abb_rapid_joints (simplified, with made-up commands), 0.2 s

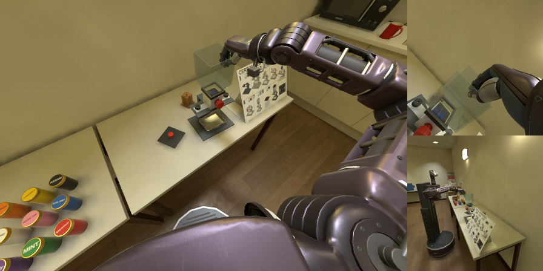R joints 100 72 -88 116 68 -36 25, 545 -207 399, 49 15 -86, 73 47 50, 0, tips 13 35 104, 18 46 105, 4 44 106, -10 43 102, -23 45 91. Torso joints 691. Base. Camera 120 -21 640, 54 -14 -83, -25 -97 0
MoveAbsJ [100.1,72.2,-88.5,116.0,68.1,-36.2,24.7], v10, fine, tool0;
g_MoveTo 0.0;
Set_thumb [13.1,35.1,104.2];
Set_index [17.9,45.9,105.2];
Set_middle [4.4,43.6,105.6];
Set_ring [-10.0,43.2,102.2];
Set_little [-23.0,44.6,91.2];
Set_torso [691.1];
Set_base [0.0,0.0,0.0];

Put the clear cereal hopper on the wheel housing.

MoveAbsJ [99.5,72.4,-88.5,116.1,67.5,-35.6,24.9], v20, fine, tool0;
Set_thumb [13.8,66.1,86.2];
Set_index [15.5,22.8,92.1];
Set_middle [4.1,29.6,96.6];
Set_ring [-9.4,39.2,100.2];
Set_little [-23.2,44.7,91.4];
